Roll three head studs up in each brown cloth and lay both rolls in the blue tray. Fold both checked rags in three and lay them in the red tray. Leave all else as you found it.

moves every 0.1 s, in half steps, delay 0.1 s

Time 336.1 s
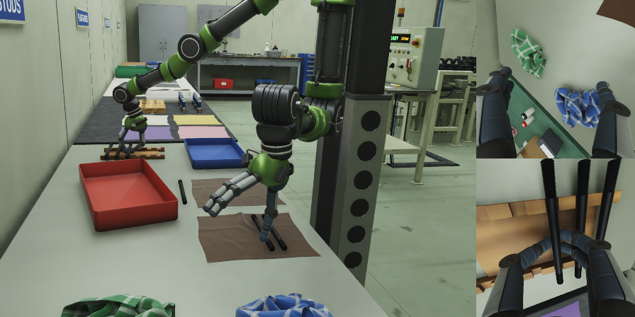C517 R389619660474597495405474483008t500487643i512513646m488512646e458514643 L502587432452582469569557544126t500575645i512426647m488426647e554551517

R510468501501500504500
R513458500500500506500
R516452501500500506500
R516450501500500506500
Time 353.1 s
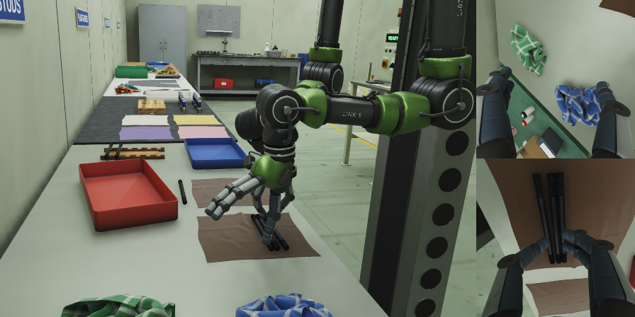C517 R522609496492600498403491478018t500482646i512517647m488517647e561531560 L503588429452582469569557544126t500575645i512426647m488426647e602530460

R491500520 L491498520 B498507501
R492500518 L492498516 B498506500
R495500515 L495498515 B499505499
R496500513 L498500514 B499504500
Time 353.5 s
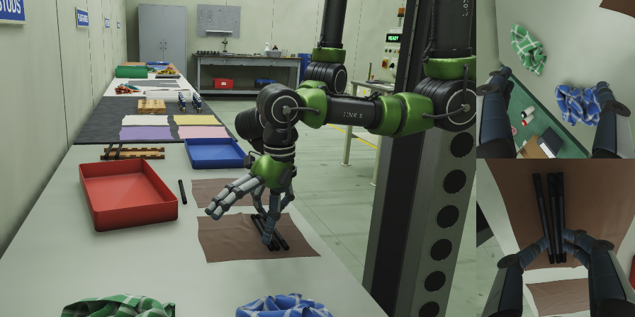C517 R522609496492600498403491478018t500482646i512517647m488517647e563531558 L503588429452582469569557544126t500575645i512426647m488426647e603530456

R497500509 L498500512 B499503500
R497498508 L497500508 B499502500
R500498506 L498498506
L501498504
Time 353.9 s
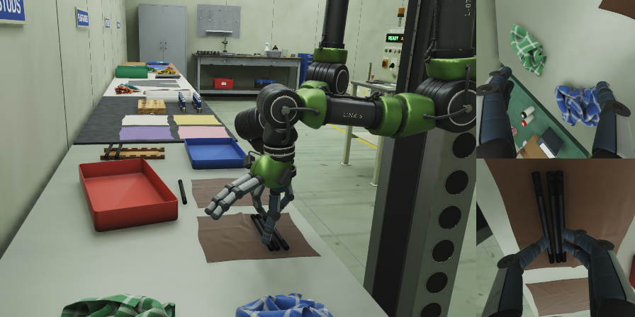C517 R522609496492600498403491478018t500482646i512517647m488517647e564531558 L503588430452582469569557544126t500575645i512426647m488426647e603530454

hold
hold
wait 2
R503500505t500493500i500507500m500507500 L508502507501502498500t500492500i500508500m500508500
R503502509t500488500i500511500m500511500 L515506513501504496500t500488500i500512500m500512500
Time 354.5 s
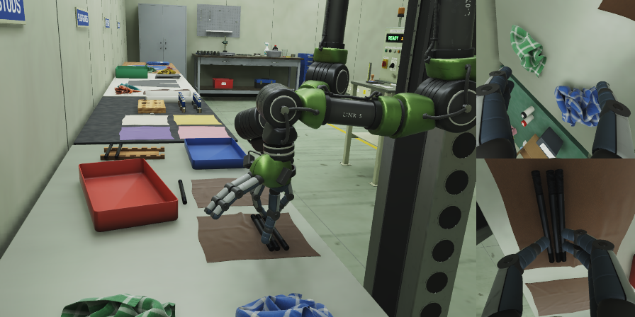C517 R522609497492600498403491478018t500482646i512517647m488517647e564531558 L503588430452582469569557544126t500575646i512426647m488426647e603530454

R505504516 L525514525503506492500t500489500i500511500m500511500
R508504521 L533518534503508491500t500489500i500511500m500511500
R508506526t500498500 L537522540504510489500t500489500i500511500m500511500
R508506526501500498500 L539524542504512487500t500489500i500511500m500511500
